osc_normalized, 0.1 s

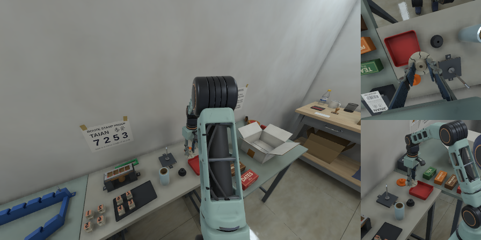R 518 -150 978, -1 2 -100, -16 99 2, 35. Base. Camera 5 104 1541, 81 -30 -50, -34 -94 0

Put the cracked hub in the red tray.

[-0.053, -0.092, -0.080, 0.000, 0.000, 0.000, 1.00, 0.000, 0.000, 0.000]
